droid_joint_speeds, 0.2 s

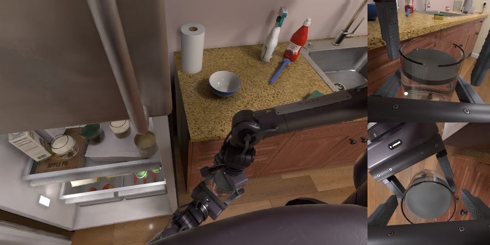R joints 79 62 -119 123 -59 -25 51, 300 -241 216, 0 0 -100, 100 7 0, 110. L joints 9 8 -82 73 14 8 15, 302 -246 178, 41 -89 -22, -91 -42 -1, 82. Torso joints 895. Camera 124 -28 877, 56 -20 -80, -34 -94 0

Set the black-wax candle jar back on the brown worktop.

[0.00, 0.00, 0.00, -0.01, 0.00, 0.01, 0.00, 0.00, 0.00, 0.00, 0.00, 0.00, 0.00, 0.00, 0.00, 0.35, 0.000]
